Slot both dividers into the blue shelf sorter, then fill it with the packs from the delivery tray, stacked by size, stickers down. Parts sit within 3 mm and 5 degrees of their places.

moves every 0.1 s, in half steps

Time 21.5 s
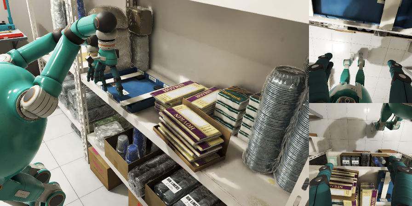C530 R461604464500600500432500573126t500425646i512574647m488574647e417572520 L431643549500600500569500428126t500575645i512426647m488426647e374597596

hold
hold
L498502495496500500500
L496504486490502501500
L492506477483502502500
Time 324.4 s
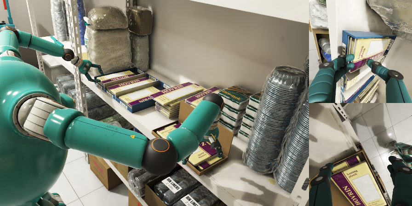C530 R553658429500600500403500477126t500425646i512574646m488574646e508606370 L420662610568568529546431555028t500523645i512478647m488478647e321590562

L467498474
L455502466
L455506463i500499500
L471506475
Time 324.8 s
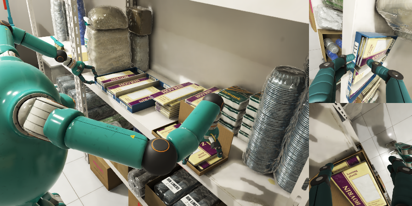C530 R553658429500600500403500477126t500425646i512574646m488574646e508606370 L411662603568568529546430555028t500523645i512478647m488478647e317582558

hold
hold
hold
hold
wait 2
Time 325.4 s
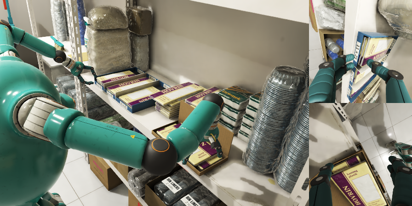C530 R553658429500600500403500477126t500425646i512574646m488574646e508606370 L411662602568568529546431555028t500523645i512478647m488478647e316581557

hold
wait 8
L509500508
L522498518
L530498526
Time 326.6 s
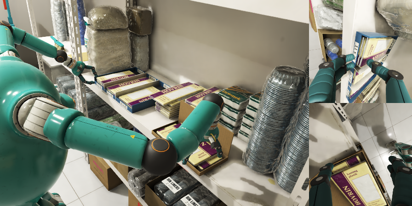C530 R553658429500600500403500477126t500425646i512574646m488574646e508606370 L413662604568568529546431555028t500523645i512478647m488478647e317583558

L532498527
L527498523
L520498519
L515500514
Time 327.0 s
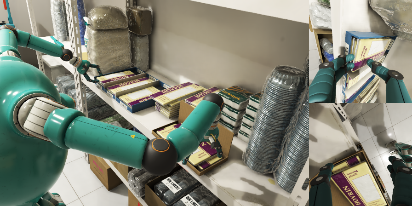C530 R553658429500600500403500477126t500425646i512574646m488574646e508606370 L419662609568568529546431555028t500523645i512478647m488478647e320589561

L510500510
L507500507
L504500504
Li500501500
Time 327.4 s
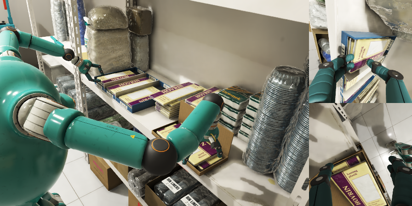C530 R553658429500600500403500477126t500425646i512574647m488574646e508606370 L420662611568568529546431555029t500523645i512477647m488478647e321590562

L499500499m500501499
L483498486
L465498473
L454502464
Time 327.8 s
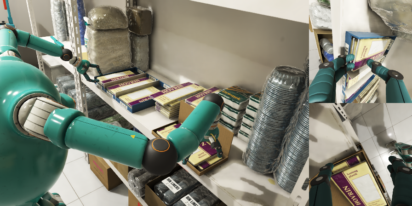C530 R553658430500600500403500477126t500425646i512574646m488574646e508606370 L417661608568568529546431555028t500523645i512478647m488479646e319587560

L455506463m500499500
L471504475
L490502490
hold
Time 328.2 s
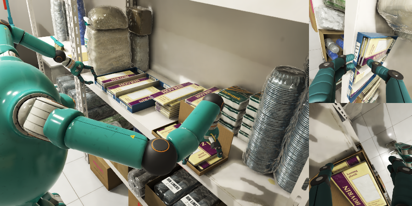C530 R553658429500600500403500477126t500425646i512574646m488574646e508606370 L410662603568568529546430555028t500523645i512478647m488478646e316581557

hold
hold
hold
hold
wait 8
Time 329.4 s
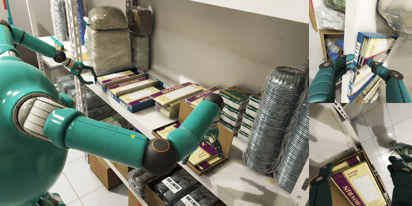C530 R553658429500600500403500477126t500425646i512574646m488574646e508606370 L411662603568568529546431555028t500523645i512478647m488478646e316581557

hold
hold
hold
hold
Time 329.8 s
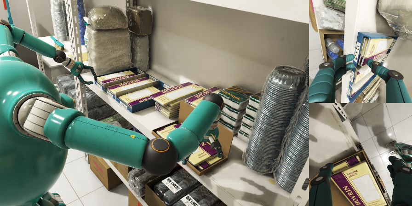C530 R553658429500600500403500477126t500425646i512574647m488574646e508606370 L411662603568568529546431555028t500523645i512478647m488478646e316581557

hold
hold
hold
L501500499t500501500i500499500m500499500
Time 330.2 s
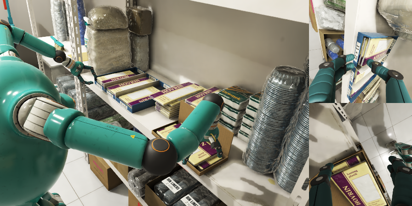C530 R553658429500600500403500477126t500425646i512574646m488574646e508606370 L411662603568568529546431555028t500523645i512478647m488478646e316581557

L510496490497500503500t500506500i500494500m500494500
L519490477495500509500
L537478458492502514500
L552470439489504520500
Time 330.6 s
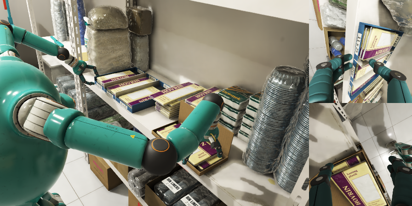C530 R553658429500600500403500477126t500425646i512574646m488574646e508606370 L416659596562574525551437558039t500529646i512473647m488472646e317582558

L566466422485504527500
Re500502500 L577462410482502530500e559540537
L578466406478496529500
L578472403475488526500
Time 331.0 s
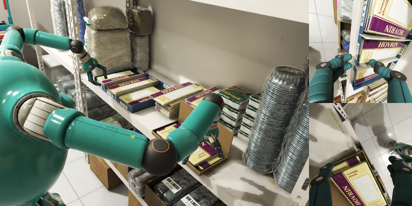C530 R553658429500600500403500477126t500425646i512574646m488574646e508606370 L432652577546588514561457566040t500529646i512472647m488472646e328589565

L578484403471478525500
L578490403469470523500
L577496402469464521500
L577500402468460519500
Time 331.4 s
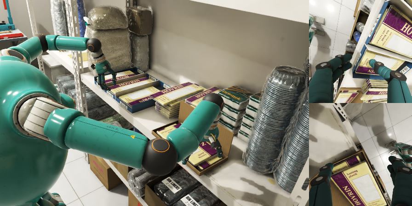C530 R553658430500600500403500477126t500425646i512574647m488574646e508606370 L448650555529596502548484586040t500529646i512472647m488472646e355600570

L577502402467458518500
L578502403465456516500e617518481
L581502403464454512500
L584504406462452508500
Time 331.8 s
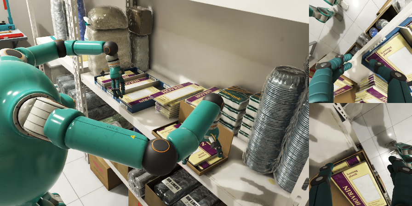C530 R553658429500600500403500477126t500425646i512574646m488574646e508606370 L465651534521597485518512598040t500529646i512472647m488472646e380605567

L584508409459450503500
L585510413456448497500
L587514417456446494500
L588516421459446494500
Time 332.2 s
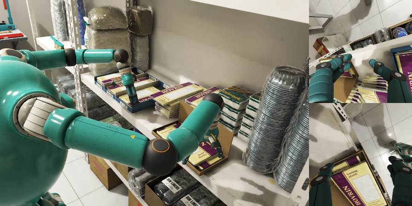C530 R553658430500600500403500477126t500425646i512574646m488574646e508606370 L484653515532588465481542589040t500529646i512472647m488472646e395613560

L593520434463450492500e544538465
L598524452469454492500
L601530475479460493500
L597532493487468493500
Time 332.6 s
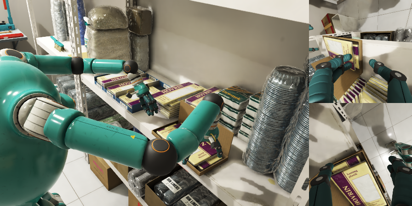C530 R553658429500600500403500477126t500425646i512574646m488574646e508606370 L506658506547579461458559569040t500529646i512472647m488472646e406621551

L585528503494478494500
L569524505497486497500
L547516506
L527510504
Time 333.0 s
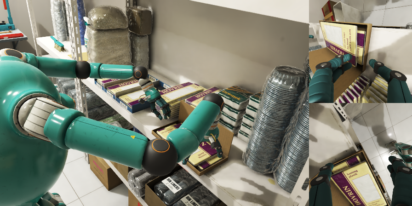C530 R553658429500600500403500477126t500425646i512574647m488574646e508606370 L519663506551577463453561563040t500529646i512472647m488472646e415622541

L513504501
hold
hold
hold
hold
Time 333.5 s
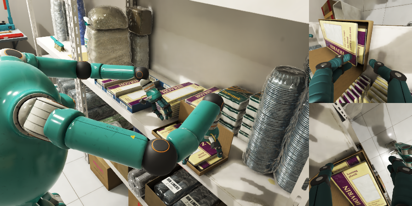C530 R553658429500600500403500477126t500425646i512574647m488574646e508606370 L520663506552577463454561564040t500529646i512472647m488472646e416622540

hold
hold
hold
hold
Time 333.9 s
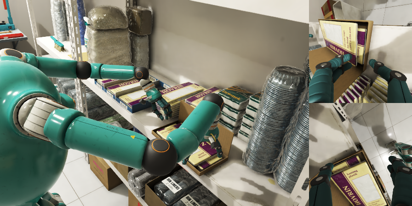C530 R553658429500600500403500477126t500425646i512574647m488574646e508606370 L520663506552577463454561564040t500529646i512472647m488472646e416622540

R496506504 L503500497
R492514509 L505502491
R485524513 L509504484
R482530516 L512504478501500499500
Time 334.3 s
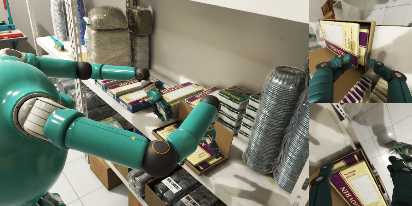C530 R550662432500600500403500477126t500425646i512574646m488574646e508608370 L521664504552577463454561564040t500529646i512472647m488472646e417622539

R481534517 L515504473
R482532516 L516506471
R490526510 L520508470
R494520506 L522510471
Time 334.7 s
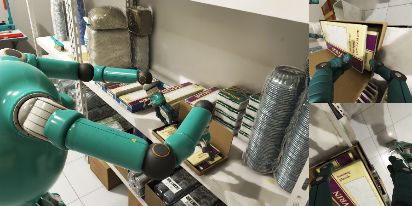C530 R548668434500600500403500476126t500425646i512574647m488574646e507611371 L525665498552577464454561564040t500529646i512472647m488472646e421622534

R494514506 L518508473
R493510510 L514506480
R490506513 L508504488
R488502516e503496508 L504502496
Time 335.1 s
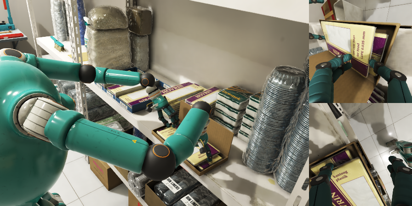C530 R546670437500600500403500477126t500425646i512574646m488574646e507613372 L528666494552577464454561564040t500529645i512472647m488472646e424622530

R490498513 L500494500
R493498510 L499490501
R492498512t500501500 L493486507499500499500
R489496517 L489484514t500497500
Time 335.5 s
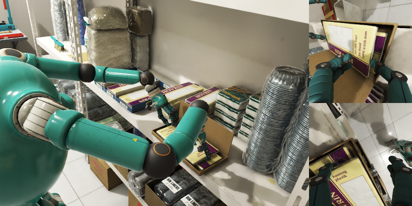C530 R544670438500600500403500477126t500424645i512574646m488574646e508612373 L527664496553577464454561564042t500531646i512472647m488472646e423622531

R481496529 L481486526499500499500
R474496536 L474490536496500499500
R474498533 L473496538493500496500t500496499
R481500526t500502501 L475502535488500492500e461520538
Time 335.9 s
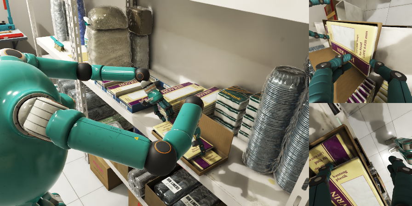C530 R540669445500600500403500477126t500424645i512574646m488574646e509613377 L521662502554574461455565562040t500529646i512472647m488472646e417623538

R491502516 L481512526483500486500
L486522520478500485500t500501500
R501500499 L490526513475500482500
L496528507475500482500
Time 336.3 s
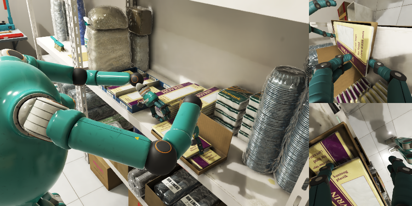C530 R539670446500600500403500477126t500426646i512574646m488574646e509614378 L519666506562560450464579550039t500529645i512472647m488472646e409632542

R497500503 L500524500481500488500
R493500510t500499500 L504512496488500492500
R485500522 L506504494
R478502529 L504502496
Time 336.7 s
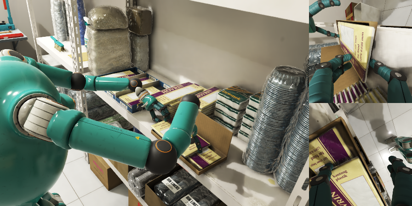C530 R537670449501600500403501477126t500424645i512574646m488574646e509614379 L520669505565553446468584544040t500529645i512472647m488472646e407639540

R480500527t500501500
R484500520
R490500513 L500500497
hold
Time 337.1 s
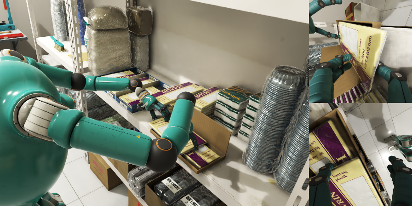C530 R534670453501600500403501477126t500425645i512574646m488574646e509615382 L520669505565553446468584544041t500530645i512472647m488472646e407638539

Rt500501500 Lt500499500
hold
Rt500501500
hold
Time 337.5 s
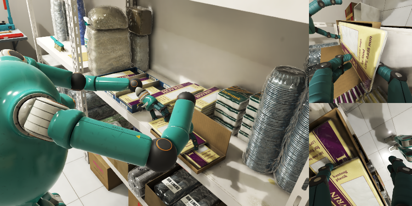C530 R534670453500600500403500477126t500425645i512574646m488574646e509615382 L520669505565553446468584544040t500530645i512472647m488472646e407638539

hold
Rt500501501
Lt500498500
hold
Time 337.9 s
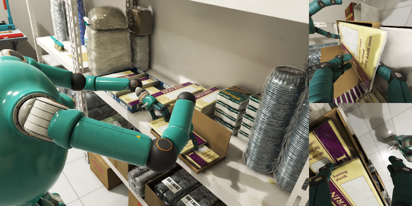C530 R534670452500600500403500477126t500425646i512574646m488574646e509615382 L520669505565553446468584544040t500529645i512472647m488472646e407639539

hold
hold
hold
hold
hold
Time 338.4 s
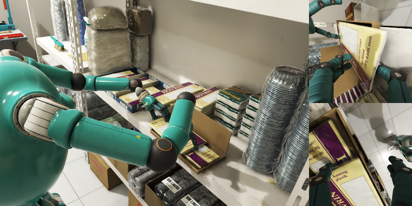C530 R534670452501600500403501477126t500425646i512574646m488574646e509615382 L520669505565553446468584544040t500529645i512472647m488472646e407639539

hold
hold
hold
hold
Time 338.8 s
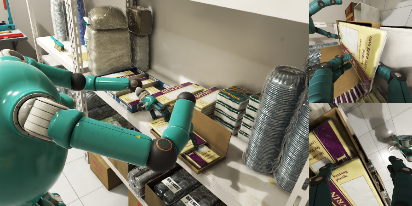C530 R534670452501600500403501477126t500425646i512574646m488574646e509615382 L520669505565553446468584544040t500529645i512472647m488472646e407639539

hold
hold
hold
Rt500501500
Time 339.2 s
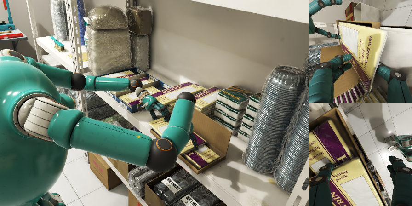C530 R534670452501600500403501477126t500425646i512574647m488574646e509615382 L520669505565553446468584544040t500529645i512472647m488472646e407639539

hold
Lt500500501
hold
hold
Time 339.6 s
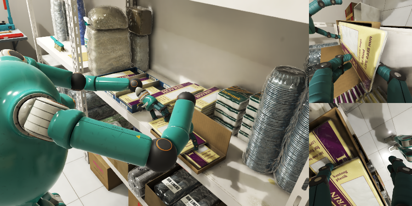C530 R534670452500600500403501477126t500425645i512574646m488574646e509615382 L520669505565553446468584544040t500529646i512472647m488472646e407639539

Lt500499500
hold
Lt500499499
hold
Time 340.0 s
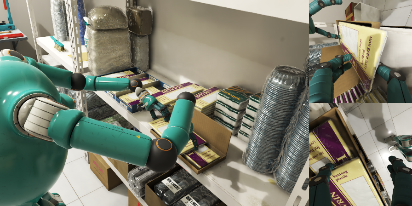C530 R534670452500600500403500477126t500425645i512574646m488574646e509615382 L520669505565553446468584544040t500529646i512472647m488472646e407639539

hold
Rt500500501
hold
hold
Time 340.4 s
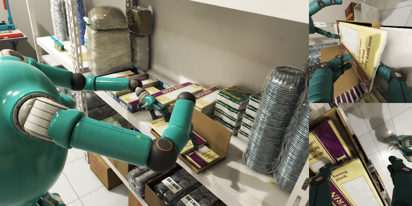C530 R534670453500600500403500477126t500425646i512574647m488574646e509615382 L520669505565553446468584544040t500529646i512472647m488472646e407639539

R501498499 L499500501t500497500i500503500m500502501
R503498494t500500499 L497500506t500495500i500505500m500504500
R507496490t500500499 L495500509500502500500t500495500i500505500m500505500
R512492484 L493500510t500495500i500505500m500505500
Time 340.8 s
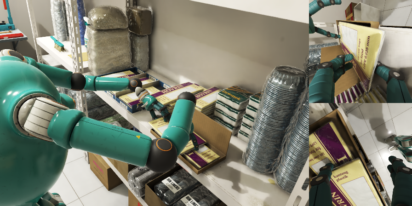C530 R535669451501600500403501476126t500425646i512574646m488574646e509615381 L519669506565553446468584544033t500525646i512476647m488475647e407639540

R519486477 L493500510t500495500i500505500m500505500
R525482468 L495498509t500495500i500505500m500505500
R532480461499500501500 L496498507t500494500i500505500m500505500
R534478455 L497500506t500494500i500505500m500505500
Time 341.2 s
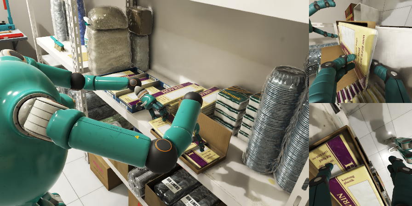C530 R540666445500600500403500476126t500425645i512574646m488574646e509612378 L518669507565553445469584545022t500520646i512481647m488481647e406639541

R536474454 L497500506t500494500i500505500m500505500
R536474454 Lt500494500i500505500m500505500
R533478460 L497500503500502500500t500493499i500506500m500505500
R529482464 Lt500493499i500507499m500505500
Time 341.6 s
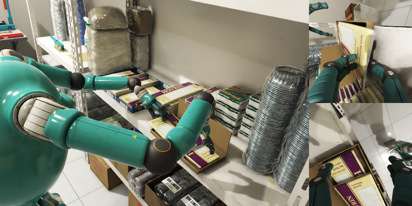C530 R547661436499600500403499476126t500425645i512574646m488574646e508608373 L518669508564553445469584545014t500516647i512483648m488486647e405639541

R522486474500500500500 L499500501500500500500t500498499i500508499m500505500
R514490483 Lt500498499i500504499m500506500
Li500504498m500507499
R501498499 Lm500508499
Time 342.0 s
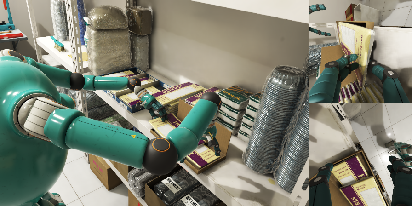C530 R551658432499600500403499477126t500425645i512574647m488574646e508607371 L518669508565553445469584544013t500517647i512485648m488489648e405639541

Lm500508499
Lm500508499
Lt500494498i500504499m500505498
Lt500490496i500507497m500507496
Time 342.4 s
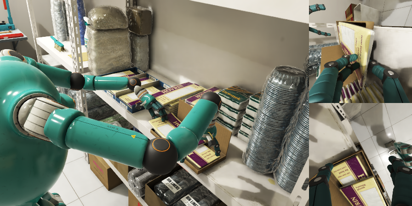C530 R551658432499600500403499477126t500425645i512574646m488574646e508607371 L518669508565553445469584544011t500517647i512485647m488491649e405639541

Lt500486495i500510497m500510495
Lt500486494i500511496m500511495
R500500500
L499496501i500510497m500510496
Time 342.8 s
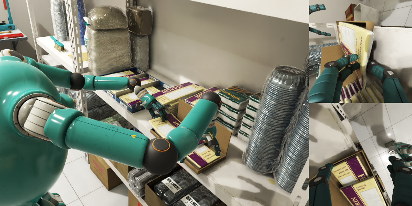C530 R551658432499600500403499476126t500425645i512574646m488574646e508607371 L518669508565553445469584544008t500514646i512486647m488492648e405639541

L500490500t500489496i500509497m500509496
L501478501t500490496
L501466499501500501500i500508497
L503454497503500503500m500508497
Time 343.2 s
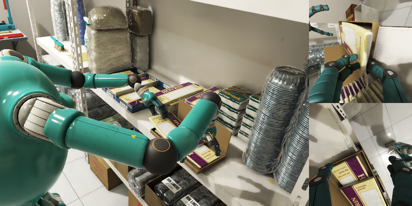C530 R551658432499600500403499476126t500425645i512574646m488574646e508607371 L518664508564554445468584545008t500515646i512486647m488492647e405637542

L504438496
L503422497503500503500e512450519
L501408496507500504500
L501394493507500504500t500490496
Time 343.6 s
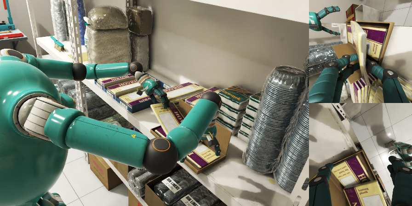C530 R551658432499600500403499477126t500425645i512574646m488574646e508606371 L519646507563557447466581548007t500514646i512486647m488494647e408627546

L497390492507500507500
L493390490507498507500t500491497m500506497
L485386486507494507500
L474392481506490506500
